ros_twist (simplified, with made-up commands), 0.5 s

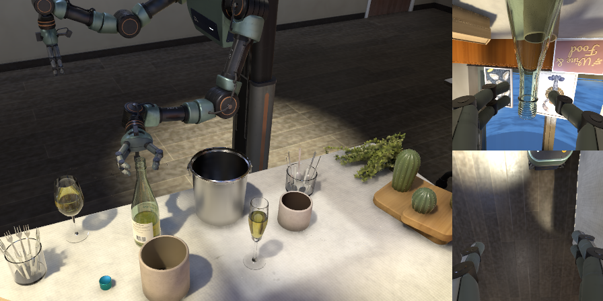R 657 -238 1044, 0 0 -100, 0 100 0, 126, tips 0 -75 146, 12 74 147, -12 74 147. L 571 526 1018, 24 96 -14, -97 24 0, 57, tips 0 40 145, 12 -34 146, -12 -34 146. Camera 838 1494 1717, -40 -73 -55, -88 47 3

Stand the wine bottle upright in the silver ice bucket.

right_twist: {linear: {x: 0.000, y: 0.000, z: 0.000}, angular: {x: 0.00, y: 0.00, z: 0.00}}
right_gripper: {position: 0.126}
right_thumb: {thumb_x: 0.000, thumb_y: 0.000, thumb_z: 0.000}
right_index: {index_x: 0.000, index_y: 0.000, index_z: 0.000}
right_middle: {middle_x: 0.000, middle_y: 0.000, middle_z: 0.000}
left_twist: {linear: {x: 0.000, y: 0.000, z: 0.000}, angular: {x: 0.00, y: 0.00, z: 0.00}}
left_gripper: {position: 0.039}
left_thumb: {thumb_x: 0.000, thumb_y: -0.015, thumb_z: 0.000}
left_index: {index_x: 0.000, index_y: 0.014, index_z: 0.000}
left_middle: {middle_x: 0.000, middle_y: 0.014, middle_z: 0.000}
